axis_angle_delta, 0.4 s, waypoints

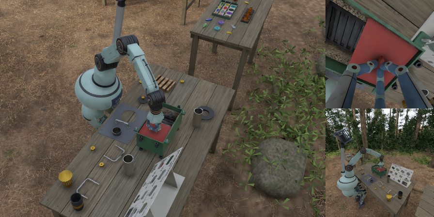R 463 -288 182, -1 2 -100, 1 -100 -2, 2, tips 0 -13 146, 4 5 145, -6 5 144. Base. Camera 953 -1382 1575, -27 65 -71, 90 42 5

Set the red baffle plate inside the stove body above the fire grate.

position: 0.0 0.1 -2.3; gripper: 3.3; thumb: 0.0 2.9 -1.9; index: -3.0 -2.0 -3.2; middle: 2.9 -1.8 -2.8
base: 0.0 0.0 0.0
